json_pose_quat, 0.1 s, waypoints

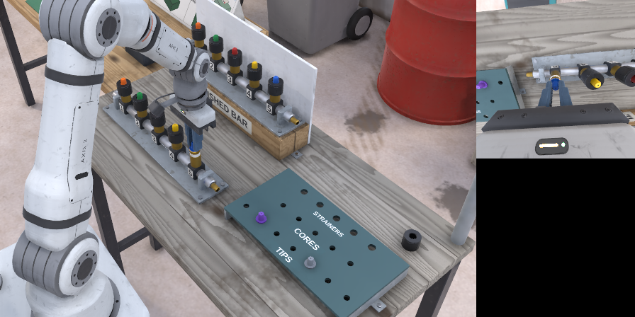R 462 211 124, -1 0 -100, -7 100 0, 12. Base. Camera -29 -668 1048, 41 59 -70, 82 -58 -1
{"arm": {"position": [0.462, 0.211, 0.124], "rotation": [0.003, 0.035, -0.999, -0.002], "gripper": 0.012}, "base": [0.000, 0.000, 0.000]}

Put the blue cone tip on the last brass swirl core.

{"arm": {"position": [0.461, 0.211, 0.121], "rotation": [0.000, 0.036, -0.999, -0.003], "gripper": 0.000}, "base": [0.001, 0.000, 0.000]}
